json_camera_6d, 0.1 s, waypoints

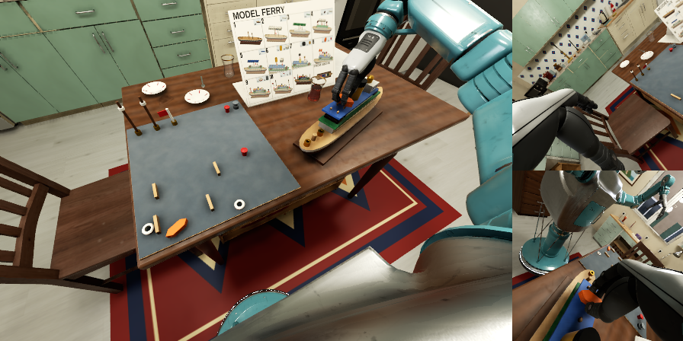R 239 -198 487, 0 60 80, -79 49 -36, 15, tips 16 31 124, 24 61 126, 7 63 125. L -464 11 41, 0 58 81, 43 73 -53, 96, tips 15 12 123, 21 -106 124, 4 -106 125. Base. Head -26 54. Camera 439, 0 -58 -81
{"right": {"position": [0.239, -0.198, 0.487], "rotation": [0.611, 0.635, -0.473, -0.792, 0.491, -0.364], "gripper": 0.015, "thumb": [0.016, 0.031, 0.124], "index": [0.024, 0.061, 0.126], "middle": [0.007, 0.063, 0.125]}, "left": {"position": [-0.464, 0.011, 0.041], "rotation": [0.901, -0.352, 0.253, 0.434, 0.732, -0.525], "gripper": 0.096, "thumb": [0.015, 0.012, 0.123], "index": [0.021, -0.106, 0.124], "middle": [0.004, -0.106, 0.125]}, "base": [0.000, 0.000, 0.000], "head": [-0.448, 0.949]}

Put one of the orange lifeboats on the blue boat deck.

{"right": {"position": [0.239, -0.194, 0.494], "rotation": [0.596, 0.643, -0.482, -0.803, 0.480, -0.352], "gripper": 0.001, "thumb": [0.017, 0.043, 0.121], "index": [0.023, 0.054, 0.124], "middle": [0.006, 0.058, 0.123]}, "left": {"position": [-0.464, 0.011, 0.041], "rotation": [0.901, -0.353, 0.253, 0.434, 0.732, -0.525], "gripper": 0.096, "thumb": [0.015, 0.012, 0.123], "index": [0.021, -0.106, 0.124], "middle": [0.004, -0.106, 0.125]}, "base": [0.000, -0.001, 0.000], "head": [-0.446, 0.950]}
